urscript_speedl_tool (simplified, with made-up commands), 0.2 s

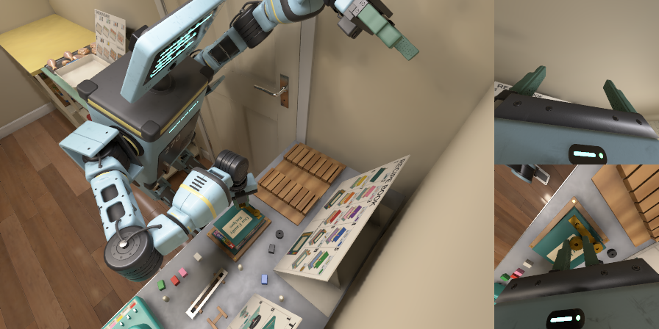R -104 724 428, 0 100 0, 95 0 31, 22. L 231 225 416, 45 34 -83, -63 -54 -56, 110. Base. Camera 811, -9 77 63, 99 12 0

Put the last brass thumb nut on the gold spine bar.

right: speedl(in_tool([0.026, 0.040, 0.030, -0.01, 0.00, -1.26]), a=5)
right: rq_move(254)
left: speedl(in_tool([0.000, 0.000, 0.000, 0.00, 0.00, 0.00]), a=5)
left: rq_move(0)
set_base([0.000, 0.000, 0.00])
